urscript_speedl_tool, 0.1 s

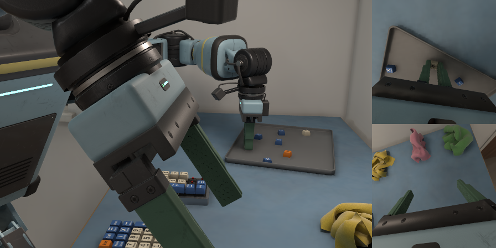R 26 153 261, 56 83 -9, -15 -1 -99, 110. L 162 345 990, 0 100 0, 5 0 100, 18. Base. Camera 363, 0 28 96, 100 -1 0

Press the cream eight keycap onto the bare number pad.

speedl(in_tool([0.000, 0.000, 0.000, 0.00, 0.00, 0.00]), a=5) # right
rq_move(0) # right
speedl(in_tool([0.000, 0.000, -0.050, 0.00, 0.00, 0.00]), a=5) # left
rq_move(228) # left
set_base([0.000, 0.000, 0.00])
